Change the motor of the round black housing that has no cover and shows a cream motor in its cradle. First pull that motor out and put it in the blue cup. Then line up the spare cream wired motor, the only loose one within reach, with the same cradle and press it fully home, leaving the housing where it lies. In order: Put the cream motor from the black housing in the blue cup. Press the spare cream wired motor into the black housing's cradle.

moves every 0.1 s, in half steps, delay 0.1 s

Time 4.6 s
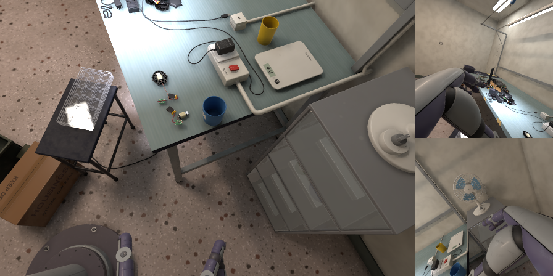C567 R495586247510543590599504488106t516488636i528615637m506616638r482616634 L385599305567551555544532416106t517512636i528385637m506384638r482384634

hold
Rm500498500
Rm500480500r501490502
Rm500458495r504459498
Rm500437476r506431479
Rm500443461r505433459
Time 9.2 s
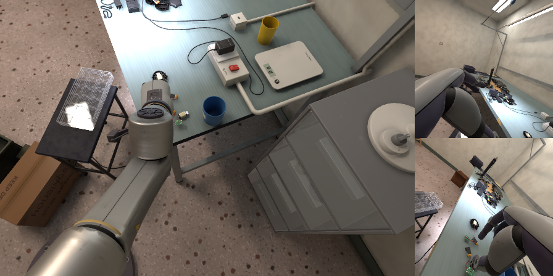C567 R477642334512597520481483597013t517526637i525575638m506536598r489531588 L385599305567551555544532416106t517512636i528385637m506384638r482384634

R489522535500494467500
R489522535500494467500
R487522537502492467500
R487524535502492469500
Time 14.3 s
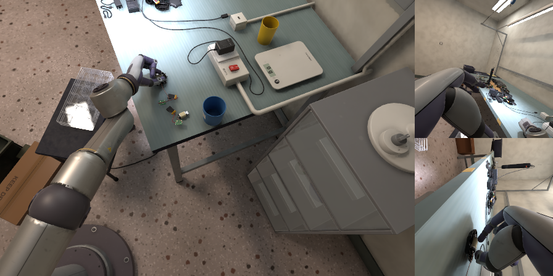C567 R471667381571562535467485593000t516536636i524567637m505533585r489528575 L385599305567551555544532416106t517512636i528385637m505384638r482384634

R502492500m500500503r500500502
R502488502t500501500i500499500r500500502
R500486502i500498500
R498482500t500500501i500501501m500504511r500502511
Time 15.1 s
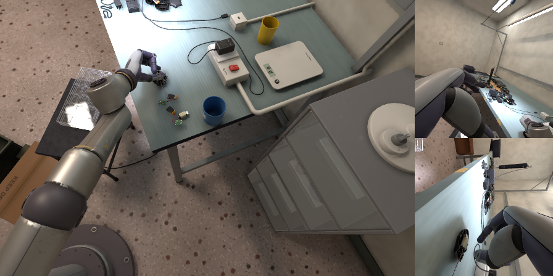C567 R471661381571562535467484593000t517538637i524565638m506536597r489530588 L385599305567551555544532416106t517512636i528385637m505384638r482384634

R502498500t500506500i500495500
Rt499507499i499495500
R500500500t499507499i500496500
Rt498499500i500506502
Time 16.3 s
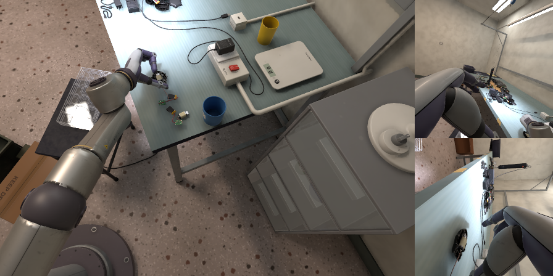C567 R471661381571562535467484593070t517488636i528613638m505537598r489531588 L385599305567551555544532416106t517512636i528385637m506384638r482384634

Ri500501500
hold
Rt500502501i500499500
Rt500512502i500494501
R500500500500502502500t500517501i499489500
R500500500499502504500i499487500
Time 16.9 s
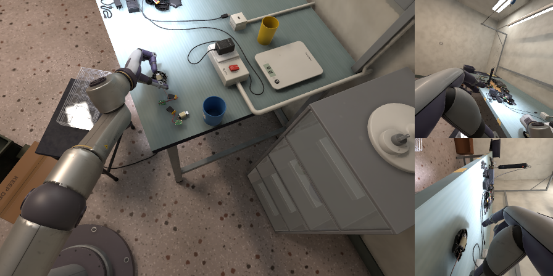C567 R472661381571562535468484593062t517495637i528610638m505537598r489531588 L385599305567551555544532416106t517512636i528385637m506384638r482384634

Rt500509499i499489500
R500500498500502502500t500507495i499488492
R500500498501502504500t500511488i499488485
R500500500499502504500t500513481i499487478
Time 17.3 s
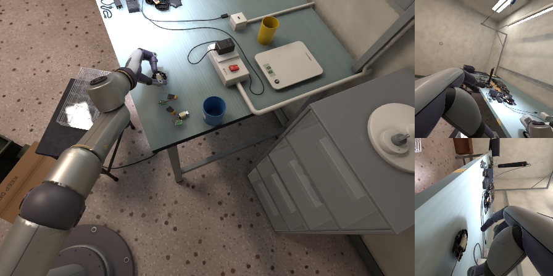C567 R471661380569564534469484594038t517510634i526593634m506537598r489531588 L385599305567551555544532416106t517512636i528385637m506384638r482384634

Rt500510484i499489483
R498500500498502502500t500509489i499489491
R500500500501502504500t500504496i500497497
R500502500501502504500t500503499i500497499m500499499r500500499
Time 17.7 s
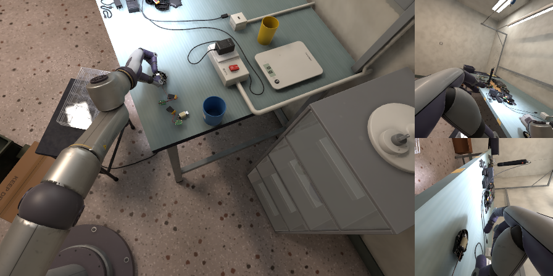C567 R471661380568566532471484594016t517524615i526578615m505537598r489531588 L385599305567551555544532416106t517512636i528385637m506384638r482384634

Rt500502499i500497500m500500501r500501500
R498502498498502502500t500501500i500499500m500500501r500501500
R500504498499502504500t500503499i500498499m500499498r500499498
R500504500t500499500i500499500m500500499r500499500
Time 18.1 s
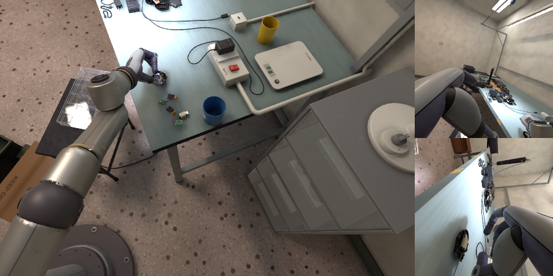C567 R471662380567567531473483595013t517526614i525576614m506536599r489531588 L385599305567551555544532416106t517512636i528385637m506384638r482384634

R500504500500502502500t500501499i500497499m500500499r500499499
R498504500499502504500i500500501m500501501r500500501
R500504500499502504500i500499500
R500506500i500501501
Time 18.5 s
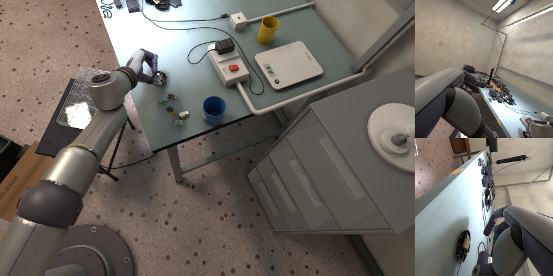C567 R471663380565569530474483595011t517527614i525574614m506536598r489530587 L385599305567551555544532416106t517512636i528385637m506384638r482384634

R500506500500502502500
R502508498501502504500
R500508498499502504500
R500508500
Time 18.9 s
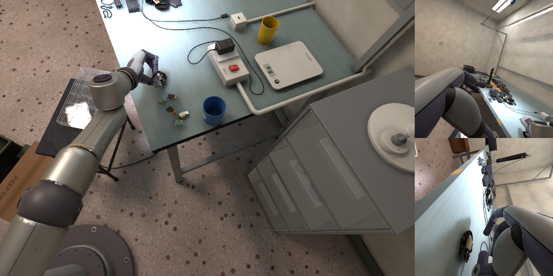C567 R471665380564571529476482595011t517528613i525575614m505537598r489530588 L385599305567551555544532416106t517512636i528385637m506384638r482384634

R498510500500502502500
R502512500501502504500
R500512500499502504500
R500508500
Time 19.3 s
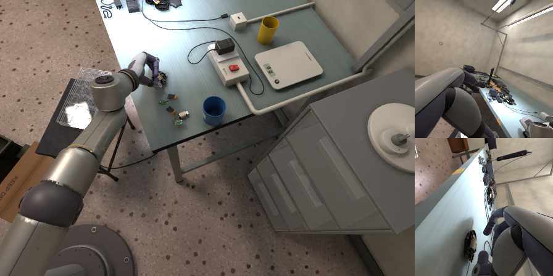C567 R471667380563573528478482596011t517528613i525575614m506537598r489530588 L385599305567551555544532416106t517512636i528385637m506384638r482384634

hold
hold
R500502500
R502510502498498498500
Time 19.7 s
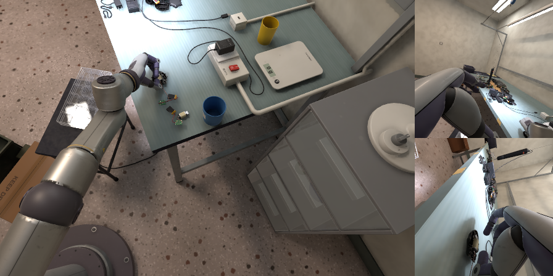C567 R471668380562573528478482596011t517528613i525575614m506537598r489530588 L385599305567551555544532416106t517512636i528385637m505384638r482384634

R503516504496496499500
R501516504498496498500
R500512502498498498500
R502512500
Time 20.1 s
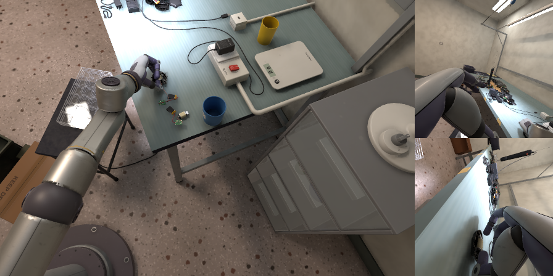C567 R472671380562573527476485596012t517528613i525575614m506537598r489530588 L385599305567551555544532416106t517512636i528385637m506384638r482384634

R500508500
R502506500
hold
hold
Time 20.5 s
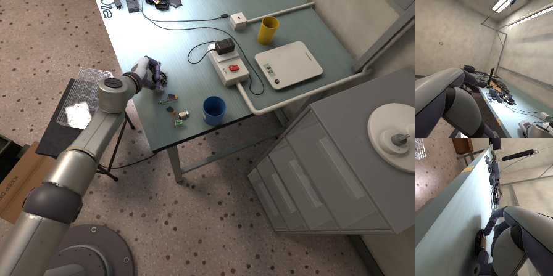C567 R472672380562573527476485596011t517528613i525575614m506537598r489530588 L385599305567551555544532416106t517512636i528385637m505384638r482384634

Rt500503500i500497500
Rt500505500i499495500
R502500502i499495500
Ri499495500
Ri499495500
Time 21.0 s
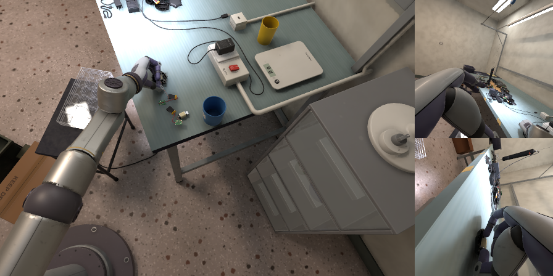C567 R472672380562573527476485596005t517532613i525570614m506537598r489530588 L385599305567551555544532416106t517512636i528385637m506384638r482384634

R500500500t500499499i500499499m500499500
Rt501501498i500498497m500498495r500499496
Rr500498495
Rt501504499i500496499m500498495r500499495
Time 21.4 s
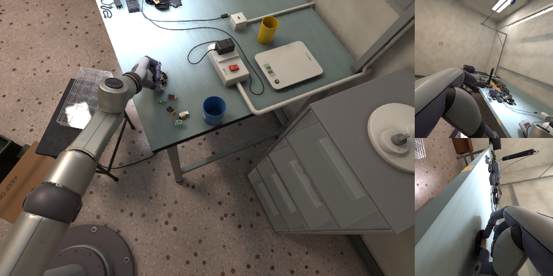C567 R472672380562573527476485596004t517531613i525568614m506535595r489530586 L385599305567551555544532416106t517512636i528385637m506384638r482384634

Rt500503499m500498495r500499495
Rt500502499i500497499m500498495r500499495
Rt500501499m500498495r500499495
Rm500500497r500500497
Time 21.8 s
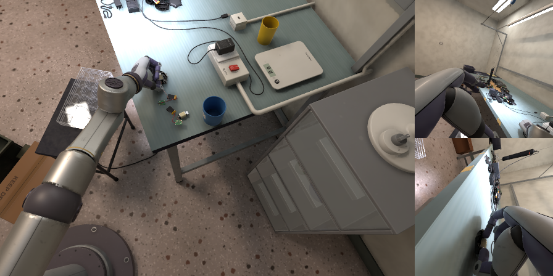C567 R472672380562573527476485596002t518532613i525568615m506533589r489528579 L385599305567551555544532416106t517512636i528385637m505384638r482384634

hold
Rm500501500r500501500
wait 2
R500500500
R500498500
hold
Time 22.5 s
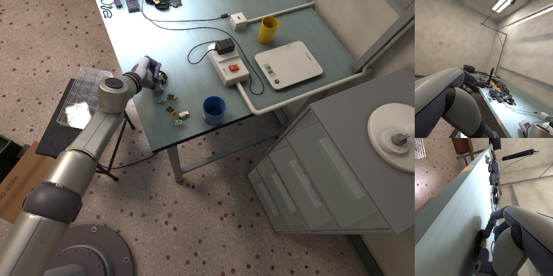C567 R472672380562573527476485596002t518532613i525569614m506533587r489529577 L385599305567551555544532416106t517512636i528385637m505384638r482384634

R500496500
R500494500
R500494500
R500494500
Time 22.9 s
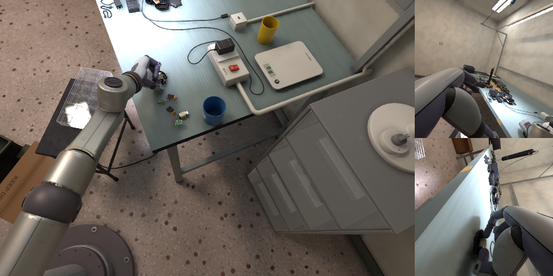C567 R472671380563573527476485596002t518532613i525569614m505533587r489529577 L385599305567551555544532416106t517512636i528385637m506384638r482384634

R500492500
R500488500
R500486500
R500482500
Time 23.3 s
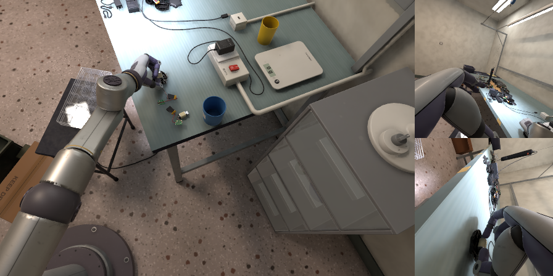C567 R472669380563573527476485596002t518532613i525569614m506533587r489529577 L385599305567551555544532416106t517512636i528385637m506384638r482384634

R500480500
R498484500
R498490500
R500494500
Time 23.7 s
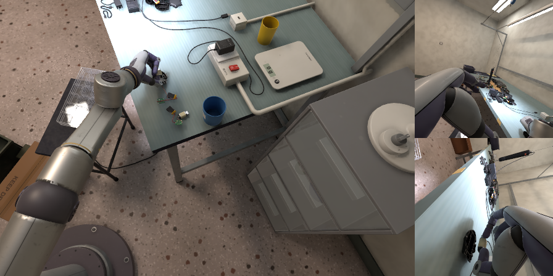C567 R472665380563573527476485596002t518532613i525569614m506533587r489529577 L385599305567551555544532416106t517512636i528385637m505384638r482384634

hold
hold
hold
R505480497
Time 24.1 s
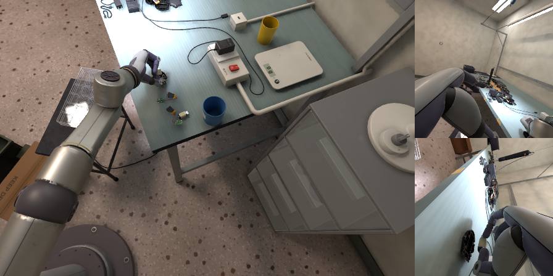C567 R472665380562573527476485596002t518532613i525569614m506533587r489529577 L385599305567551555544532416106t517512636i528385637m506384638r482384634

R515458491
R522436486502502500500
R525426483502506502500
R527420480505512503500
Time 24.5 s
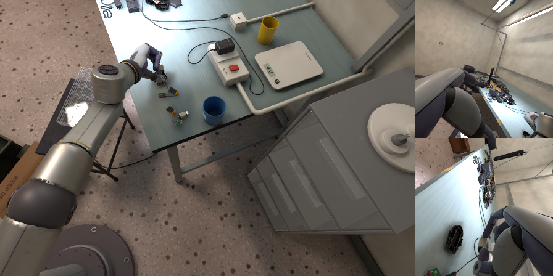C567 R476652378563573527478484596002t518532613i525569614m505533587r489529577 L385599305567551555544532416106t517512636i528385637m505384638r482384634

R529422480505516503500t499501499m500500501r500500501
R534422477505520503500
R538428474507522505500
R543432471507522505500
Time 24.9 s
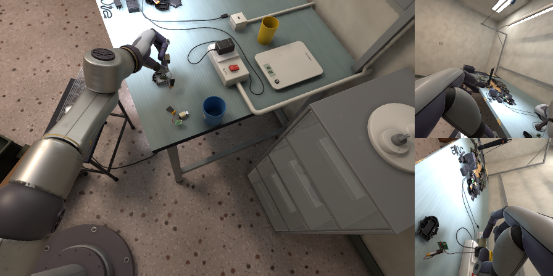C567 R483635372564574521492478597002t517532613i525569614m506533588r489529578 L385599305567551555544532416106t517512636i528385637m505384638r482384634

R547434468507522503500
R546436466507520503500
R548438466505522503500
R552446465505522503500
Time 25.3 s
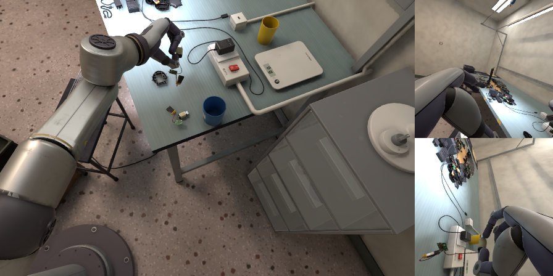C567 R494621365565575514509474596002t517532613i525569614m505533588r489529578 L385599305567551555544532416106t517512636i528385637m505384638r482384634

R556452462507522503500
R565466457507522503500
R567478456507520503500
R568490454507520503500
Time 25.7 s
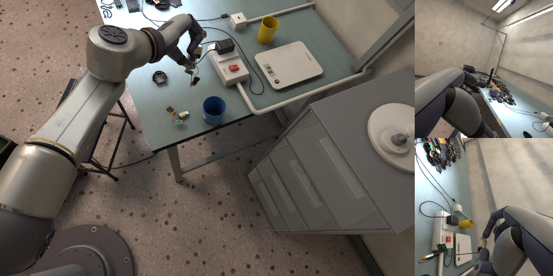C567 R508613355565576508525469592002t517532613i525569614m506533588r489529578 L385599305567551555544532416106t517512636i528385637m505384638r482384634

R566494454507518503500
R554498463502512502500
R540500474500506500500
R520502486
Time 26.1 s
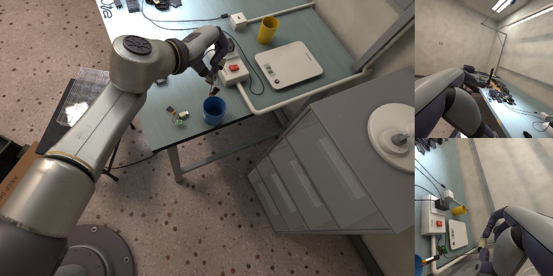C567 R520613347564576504534467588002t517532613i525569614m506533588r489529578 L385599305567551555544532416106t517512636i528385637m505384638r482384634

hold
hold
hold
hold
R502522500
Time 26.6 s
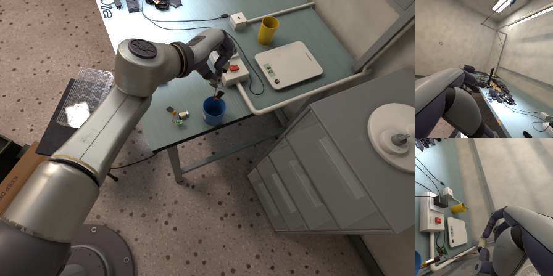C567 R521613346565576504534467588002t517532613i525569614m505533588r489529578 L385599305567551555544532416106t517512636i528385637m506384638r482384634

R504544497
R505558495500496500500
R503556495498490500500
R504542497494484501500
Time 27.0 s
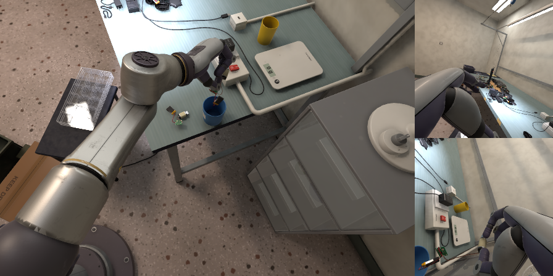C567 R521623346565576505532468589002t517532613i525569614m505533588r489529578 L385599305567551555544532416106t517512636i528385637m505384638r482384634

R502526498492480500500
R502516498492480500500
R500516498492478502500
R500516500492478500500
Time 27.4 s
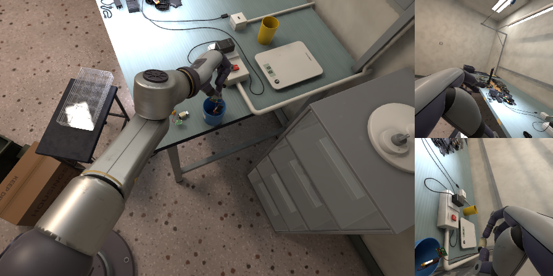C567 R521628346564576509518473595002t517532613i525569614m506533588r489529578 L385599305567551555544532416106t517512636i528385637m506384638r482384634

R502516500492478500500
R502514500492478500500
R502514498492478502500
R502514498492478502500
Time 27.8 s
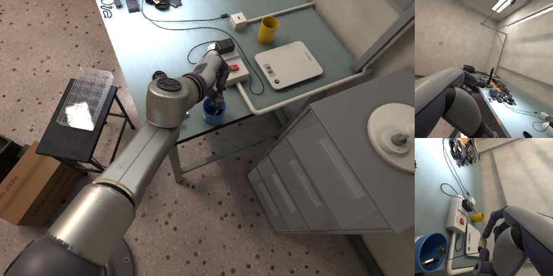C567 R522632346562577515502479598002t517532613i525569614m506533588r489529578 L385599305567551555544532416106t517512636i528385637m506384638r482384634

R502514500492480500500
R500512500492484500500
R500510500494488499500
R506506499496490499500
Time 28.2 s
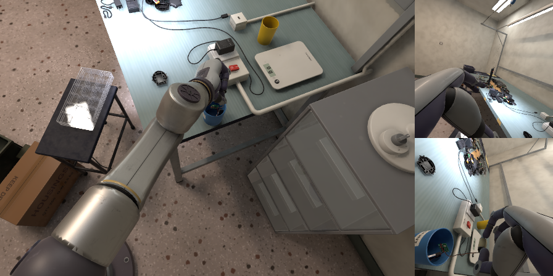C567 R522634346560578519488485598002t517532613i525569614m506533588r489529578 L385599305567551555544532416106t517512636i528385637m506384638r482384634

R502510498496490501500
R494516499495496503500
R494524501495502503500
R498524500496508503500
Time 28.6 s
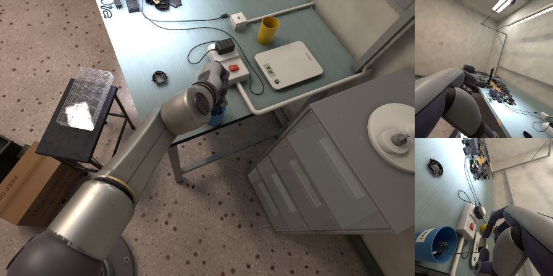C567 R522638346558579520484487598002t517532613i525569614m506533588r489529578 L385599305567551555544532416106t517512636i528385637m505384638r482384634

R500518498498512502500
R496516499500514502500
R496516499502514502500
R498514498504514501500
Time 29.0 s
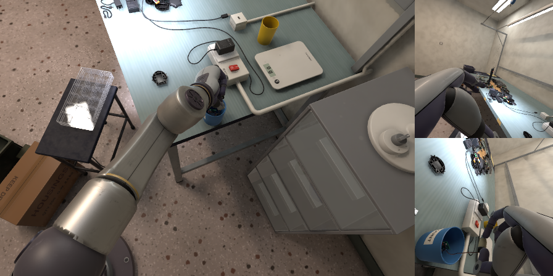C567 R521642345558580514493488599002t517532613i525569614m506533588r489529578 L385599305567551555544532416106t517512636i528385637m506384638r482384634

R498514498502514502500
R496514501503514504500
R496514501503512504500
R498514498502512502500
